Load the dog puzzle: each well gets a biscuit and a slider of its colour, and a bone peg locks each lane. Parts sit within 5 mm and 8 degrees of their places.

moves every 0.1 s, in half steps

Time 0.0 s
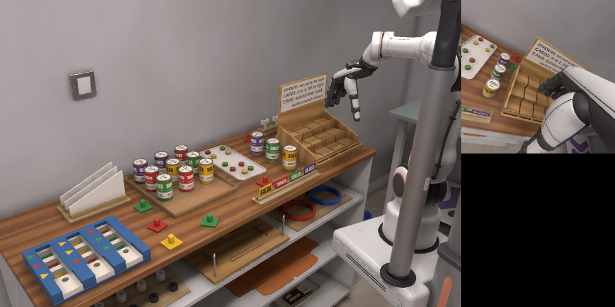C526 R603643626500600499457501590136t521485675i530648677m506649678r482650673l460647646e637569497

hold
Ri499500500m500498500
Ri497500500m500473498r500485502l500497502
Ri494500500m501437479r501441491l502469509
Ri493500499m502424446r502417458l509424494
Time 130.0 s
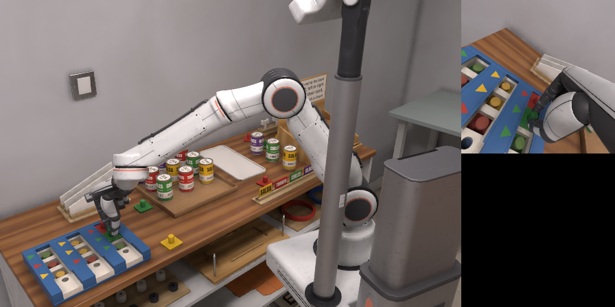C526 R414693512499600503436497577004t522546676i523580678m509564589r486561579l469559572e533583493

hold
R500498500t501505499i501496499
R500496500t500501500i500499500
Rt500499500i500501500
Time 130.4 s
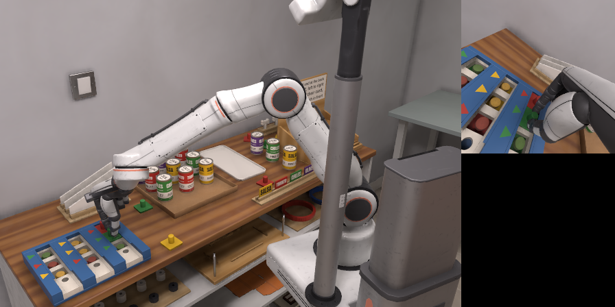C526 R413693511498600503436496577006t522545677i523580679m509564589r486561579l469559572e533583493

R502496500t500499500i499502500
R504494500t500498500
R504488500t500498500i499503500
R504480504t500492500i499511500m500498506r500500504l501498504
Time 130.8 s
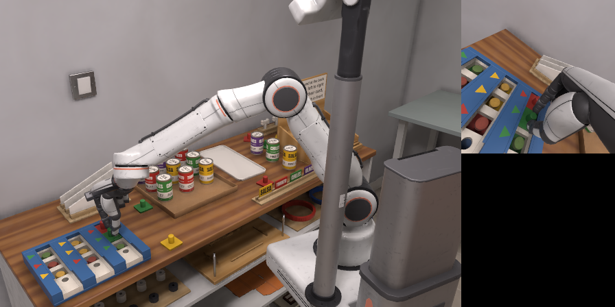C526 R414691512498600503436496577010t521542677i522583678m509564589r486561579l469559572e533582493

R505470514500498500500t500487500i499517500m500499506r500498505l500498505
R512466535504494498500i499515500m500498511r500497510l501498508
R518468561508492493500t500496500m500500506l501498506
R524476589511488491500t500501500m499501505r500500505l500500504
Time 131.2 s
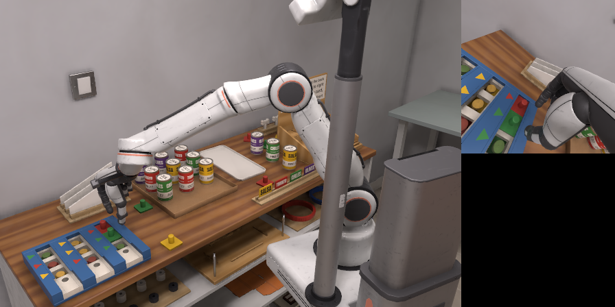C526 R416685521501600507432496573028t521531677i521600678m509562600r486557590l469556581e537580496

R529482608513484491500m499500503r500500503l500500502
R534494618515484491500m500500503r500500503l501500503
R534506618515484491500m500500503l501500502
R531520608513484491500m500500503r500500502l501500502
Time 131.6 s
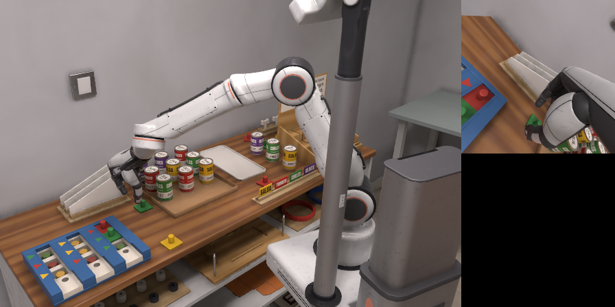C526 R422684544506598517424494565027t521533677i521601679m509562603r486558593l470556584e540578502

R528530592513486491500m500500503
R520534565512490495500l500499501
R512536537508494497500
R507530518
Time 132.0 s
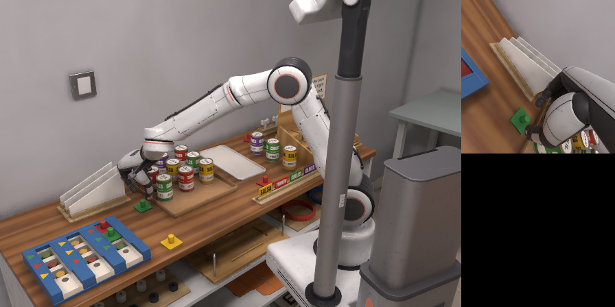C526 R427692560509597524418494557027t521533677i521601679m509562605r486558594l469555585e539580507

R502522506502498500500
R502512500
hold
hold
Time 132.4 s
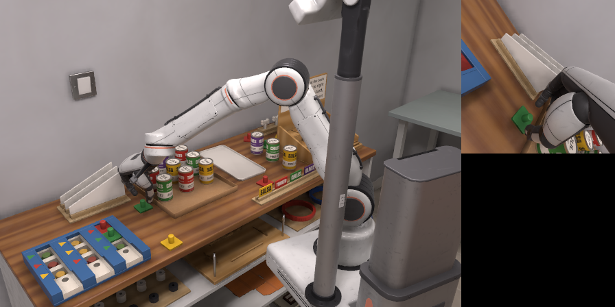C526 R427695561509596525418493557027t521533677i521601679m509562605r486558594l469555585e537581508

hold
hold
hold
R502496498
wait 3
R502506500t500505500i500493500
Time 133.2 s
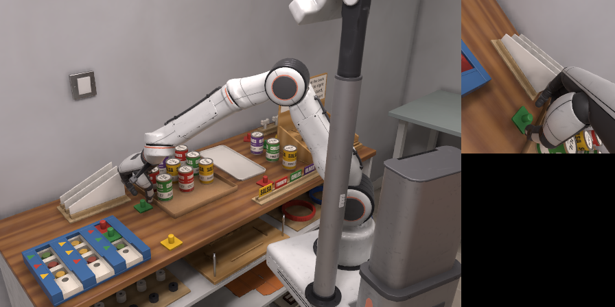C526 R427694560509596525418493557027t521533677i521601679m509562605r486558594l469555585e538581508

R504512500
R504514500t500505500i500493500
R502512500t500505500i500493500
R502512500t500504500i501493500
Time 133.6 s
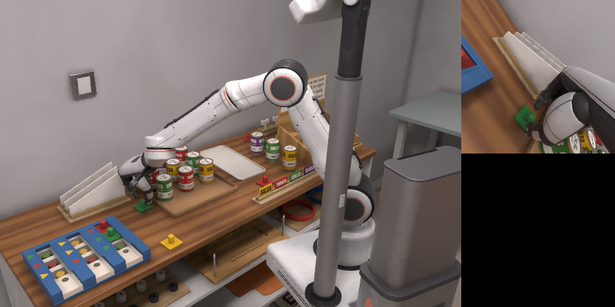C526 R427697560509596525418493557017t522539677i522592679m509562605r486558594l469555585e536581508

R502510500t500504500i501492500
R502506500t500505500i501492500
R502502500i500493500
Rt500505500i501492500
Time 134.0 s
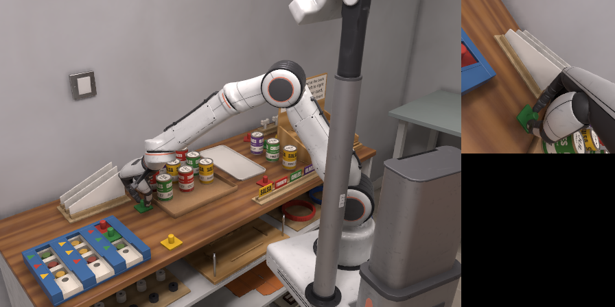C526 R427700561509596525418493557006t522545677i523583679m509562605r486558594l469555585e535582508

R502498498t500505500i501492500
Rt500503499i501495498
Rt500507498i501492497m500500497r500500497l501501498
Rt501511496i501490495m500499495r500500496l501501496
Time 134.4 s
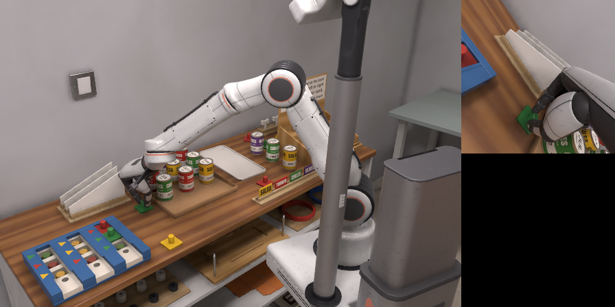C526 R427699560509596525418493557005t521545677i523580679m509562605r486558594l469555585e535582508

Rr500500496
R502492500m500500495r500500496l501501496
R502486500m500500495r500500496l501501496
R502476498r500500496
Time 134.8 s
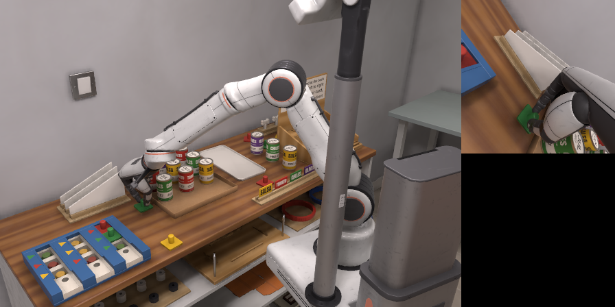C526 R427698560509596525418493557003t521546676i523580678m509562598r486558588l470557579e536582508

R501468492m500500496r500501496l500501497
R498458474m500500496r500501496l500501497
R495452452
R489452423m500500496r499501496l500501497
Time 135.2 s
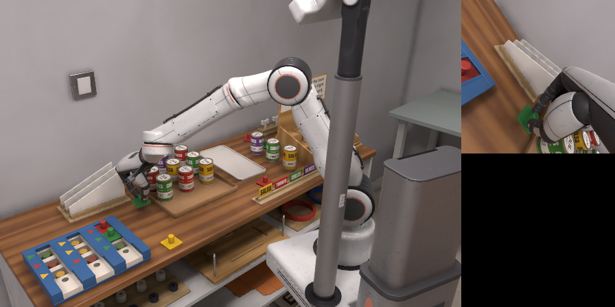C526 R426690555509596525418493557003t521546676i523580678m509562593r486558583l470558575e539579505

R485458401
R485464389t502510498m500501497r499502498l500501498
R482472383
R482480381500498498500m500502498r500502499
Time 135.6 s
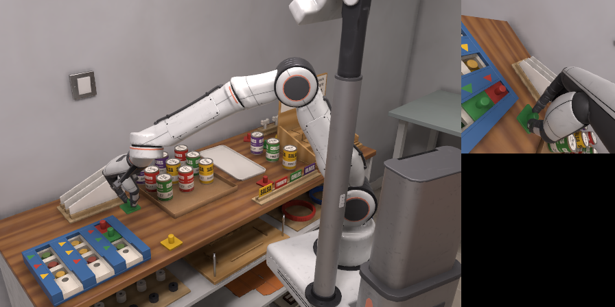C526 R422683532509596525418492557004t522546676i523580678m509563590r486560580l469559573e541578498

R480486379
R480488379
R482492381
R482494379498498500500
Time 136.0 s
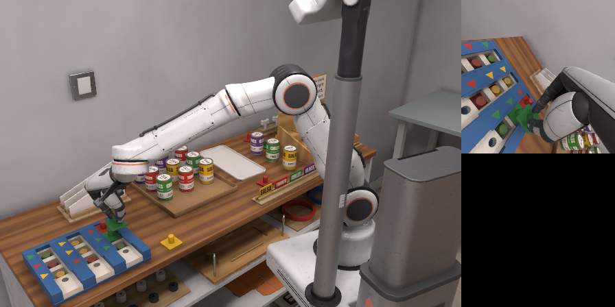C526 R418680509509596526418493556005t522546677i523580678m509564589r486561580l469559572e537580489

R480498377
R480502381
R482504381
R482508381
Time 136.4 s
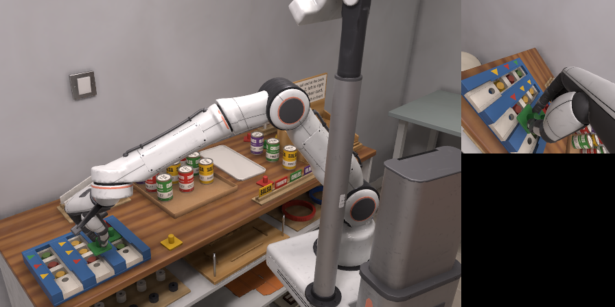C526 R413680479509596526417493556005t522546677i523580678m509564589r486561580l469559572e531586479

R482514385498498500500
R483520397
R486524413
R490528437
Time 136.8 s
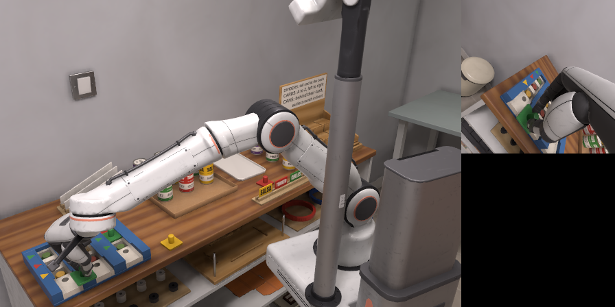C526 R409685455509596526417493555005t522546677i523580678m509564589r486561580l469559572e524595468

R494528462
R497524482
R501520492
R502510498
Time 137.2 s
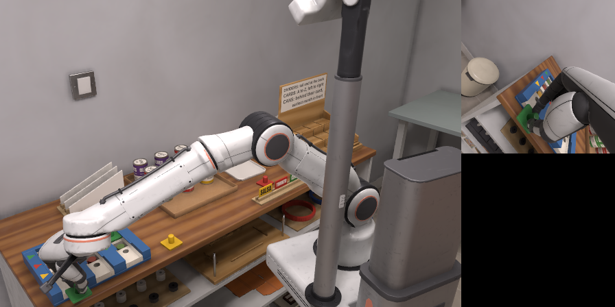C526 R408690449509596526417493555005t522546677i523580678m509564589r486561580l469559572e522599465

hold
hold
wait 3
R500498504
hold
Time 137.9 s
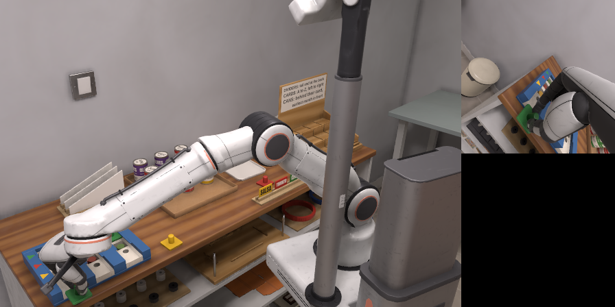C526 R408691449509596525417493555005t522546677i523580678m509564589r486561580l469559572e522599465

hold
hold
R491500509498502494500
R481502517493502488500
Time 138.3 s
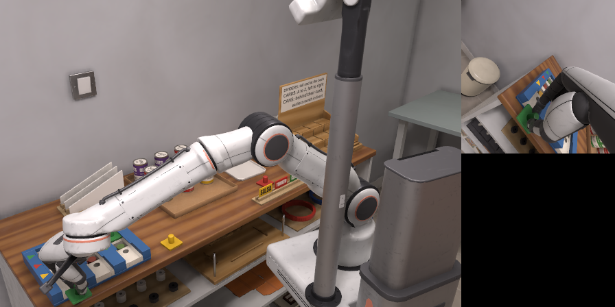C526 R408691450510596525417495555005t522546677i523580678m509564589r486561580l469559572e521601465

R478502524
R478500528
R474500532
R470502536
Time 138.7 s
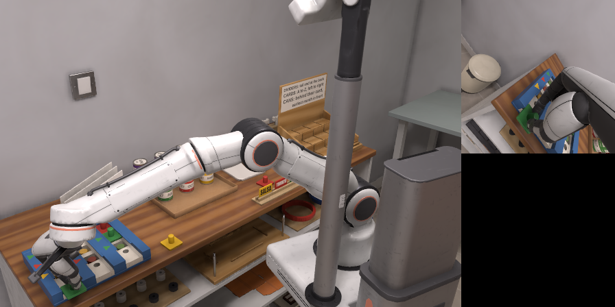C526 R402692455514596522417499556005t522546677i523580678m509564589r486561580l469559572e516605467

R469504540
R467502542
R461500549
R454500557
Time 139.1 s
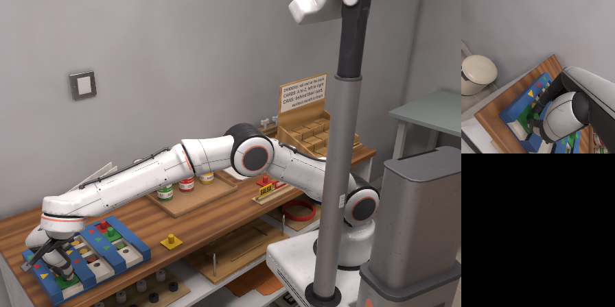C526 R394693464515596522417500556005t522546677i523580678m509564589r486561580l469559572e511609471

R440498570
R435498576
R444500568
R457498551500500502500
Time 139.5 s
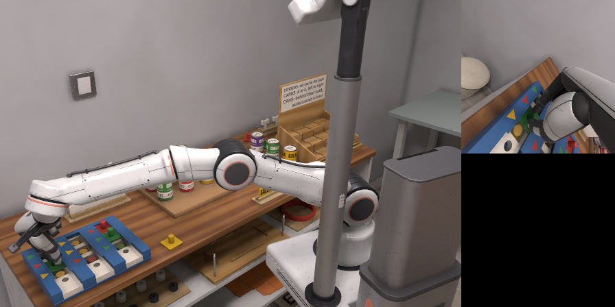C526 R381693479515596522417500556005t522546677i523579678m509564589r486561580l469559572e503623476

R465498540
R470498536
R484500525e476586508
R495498512
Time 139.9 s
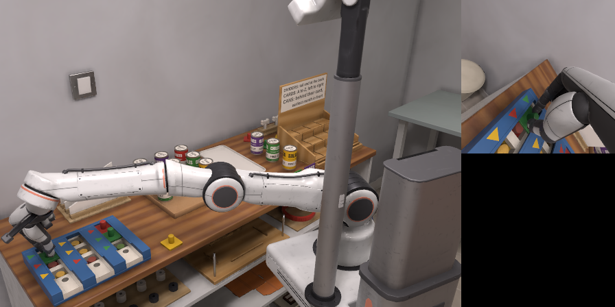C526 R375693486515596522417500556005t522546677i523580678m509564589r486561580l469559572e497640479

hold
hold
hold
hold
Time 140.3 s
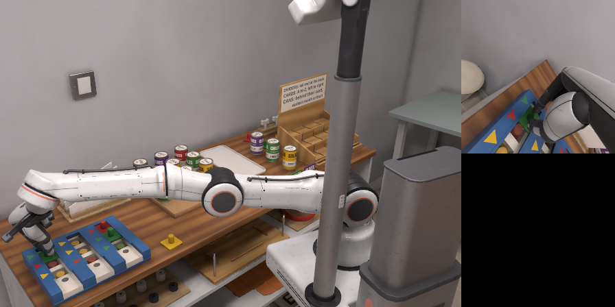C526 R374693487514597522417499556005t522546677i523580678m509564589r486561580l469559572e496642479

R504498502500500502500e500488500
R500498506498500504500e510452505
R501498508495498508500
R501498512493498511500
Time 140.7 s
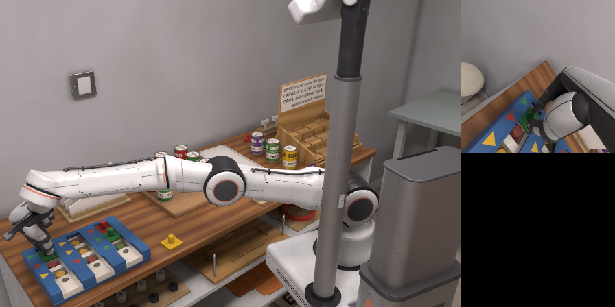C526 R373693488511597521417498555005t522546677i523580678m509564589r486561580l469559572e499631480

R499498510493500511500
R497498510493500509500
R499498508494498506500
R499498508
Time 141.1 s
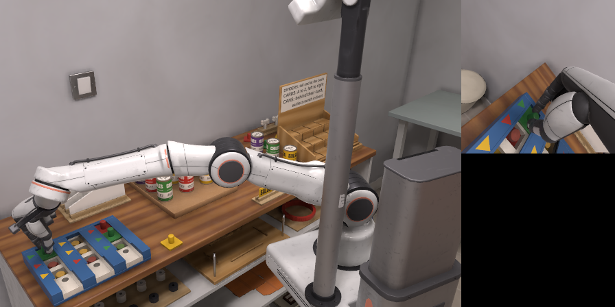C526 R372693490506599516416496555005t522546677i523580678m509564589r486561580l469559572e501622483

hold
hold
hold
Rt501505499i501495499
R502496500t501500500i500499500
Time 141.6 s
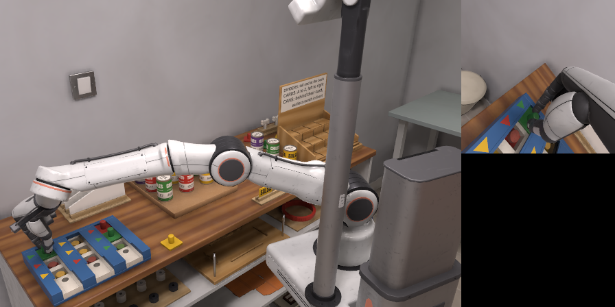C526 R372693490505599516416496555005t522546677i523580678m509564589r486561580l469559572e501622483

Rt500499500i500501500
Rt500498500i500501500
R504494500t500498500i500502500
R506488502t500497500i500503500
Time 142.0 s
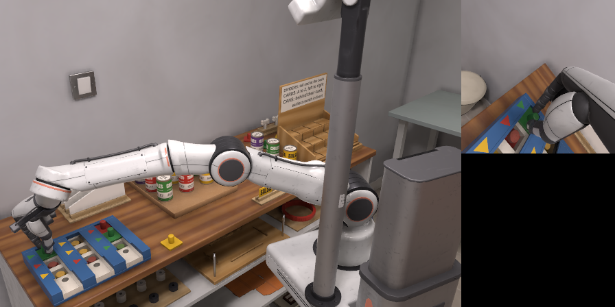C526 R372692490505599516416496555008t522543677i523582679m509564589r486561580l469559572e501622483

R513486511t500493500i499512499m500498506r500499502l501498503
R520486525t500488500i499516500m500499505r500497509l501496505
R531482542498502500500i499515500m499498510r500499507l501497507
R542474557498504498500t499495500i499508500m499500506r500499504l500499504
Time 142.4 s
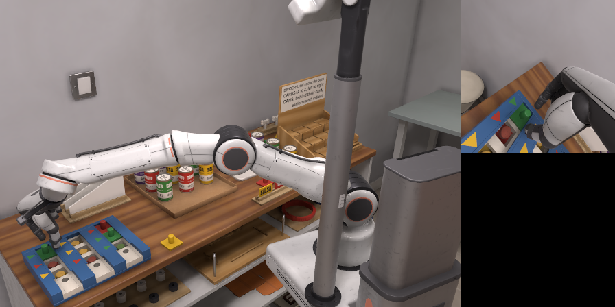C526 R375690495505599516417496555026t522532677i522597678m509563595r486558587l470556578e505614486

R558464584500506498500t499500500m500501506r500500503l500500502
R571458604500506498500m500500503l501500502
R578456613498506496500t500501500m500500503r500500503l501500502
R580458615498506496500m500500503r500500503l501500502
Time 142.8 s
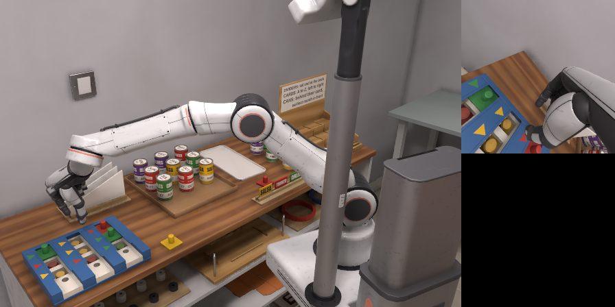C526 R387683513506599515419497558028t521532677i521601678m509562601r486558589l470556580e517597495

R582462617500506496500m500500503r500500503l500500503
R584464619500506496500m500500503
R582466617500504496500r500499502l500500502
R580468617500504496500
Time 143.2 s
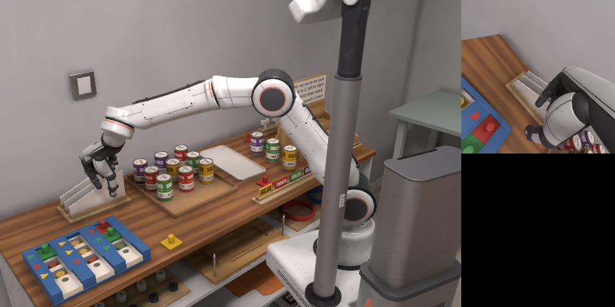C526 R406674541509599513421499561028t521532677i521601678m509562605r486558593l469555584e530585503

R582470619500506496500
R584474619
R582476617502504498500
R584478621502504498500
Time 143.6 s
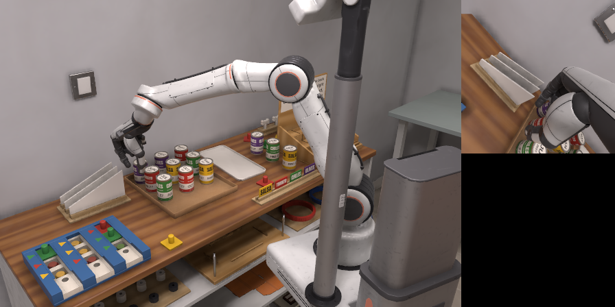C526 R424669568511599512423500564028t521532677i521601678m509562605r486557594l469555584e542579510

R582482619
R582484617500502498500
R582488619
R582490619
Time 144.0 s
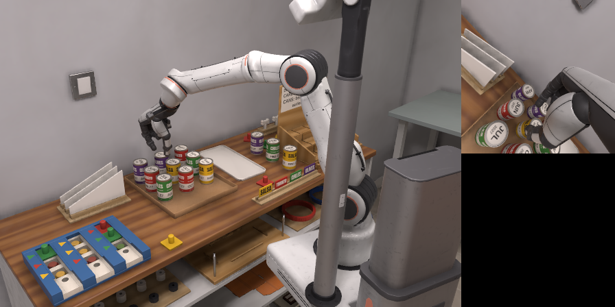C526 R441666594512599511424502565028t521532677i521601678m509562605r486557594l469555584e549577517

R584494621
R582496619
R578502619504500500500
R580508623504498500500
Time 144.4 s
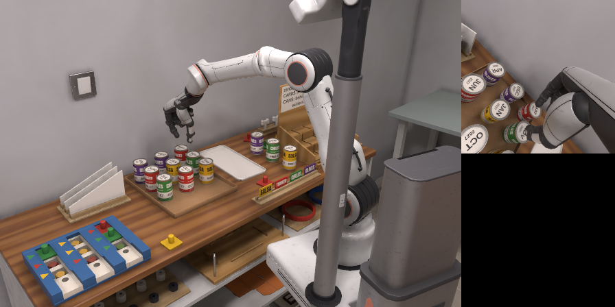C526 R459665621512599512424501564028t521532677i521601678m509562605r486557594l469555584e553578525

R578514621
R578518623502502502500
R576528619502520506500
R578536619503540508500
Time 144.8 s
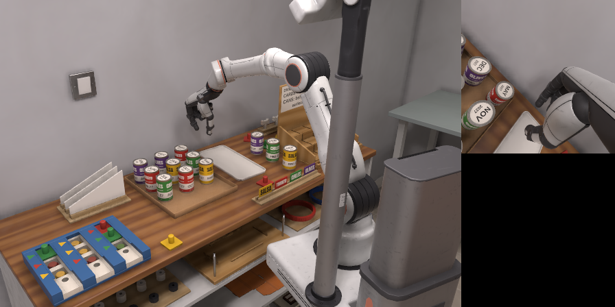C526 R475670647511599511427500568028t521532677i521601678m509562605r486557594l469555584e554583538

R580542615503550510500
R581544611505552510500
R585546609505552510500
R587546604505552510500
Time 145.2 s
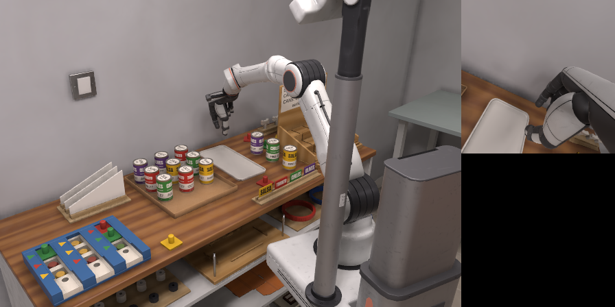C526 R492680672507599507457496590028t521532677i521601678m509562605r486557594l469555584e554592550

R591546604505552510500
R591544598505550510500
R584540589505546508500
R571534575502538506500
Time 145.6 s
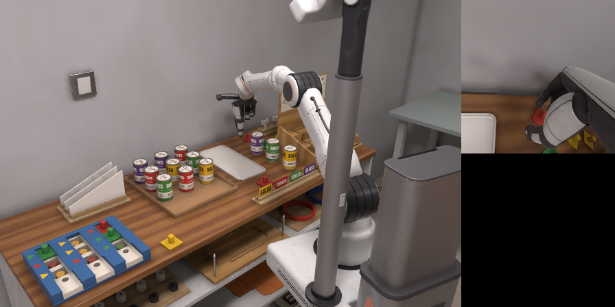C526 R512690693502600506493494600028t521532677i521601678m509562605r486557594l469555584e556604563

R554524557502528504500
R537516538504520502500
R524510524
R513506515502504500500
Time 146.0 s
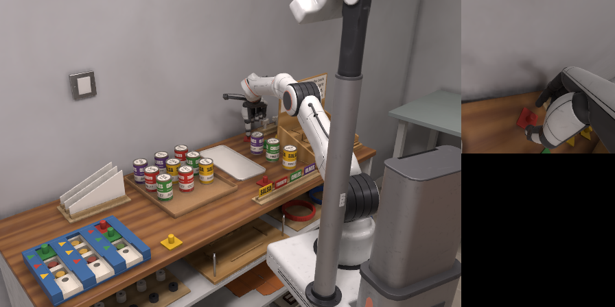C526 R521695703500600506508494599028t521532677i521601678m509562605r486557594l469555584e557613570

R507502508
R502500502502500500500
hold
hold
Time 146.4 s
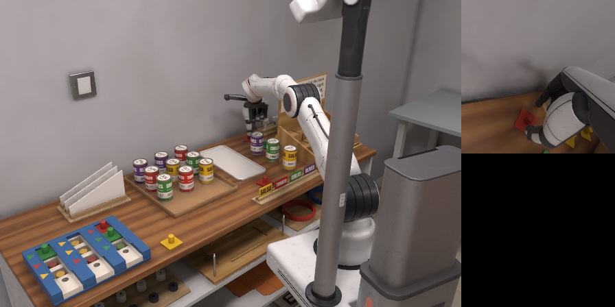C526 R522696705500600507509493599028t521532677i521601678m509562605r486557594l469555584e557614570

hold
hold
R500498496
R500496494
hold
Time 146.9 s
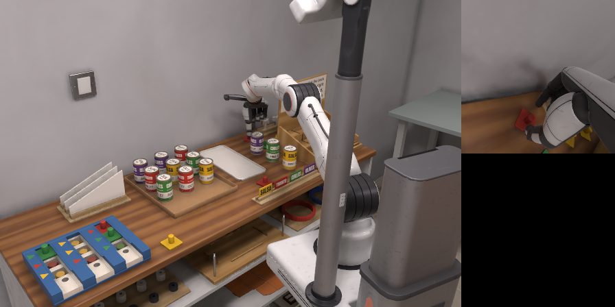C526 R522695704500600507509493599028t521532677i521601678m509562605r486557594l469555584e557614570

hold
hold
R502506498t500504500i500497500
R502512498t500506500i500494500
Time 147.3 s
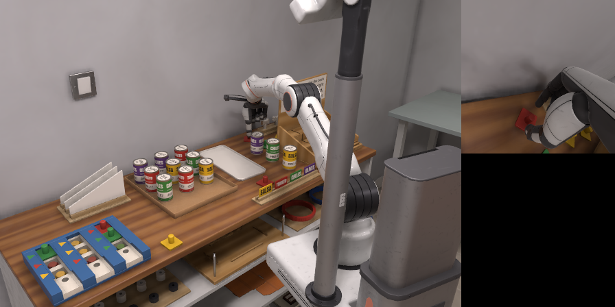C526 R522696704500600507509493599025t521534677i522599678m509562605r486557594l469555584e557614570

R502514498
R500512498t500505500i500494500
R500510498t500505500i500494500
R500510498t500505500i500494500
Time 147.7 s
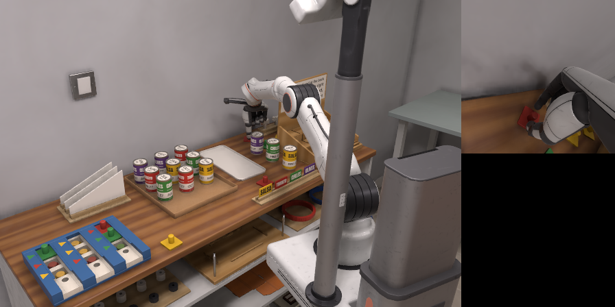C526 R521699704500600507509493599014t521541677i522592678m509562605r486557594l469555584e557615570

R502506498t500505500i500494500
R502502498t500505500i500494500
Rt500505500i501494500
Rt500505500i501493500
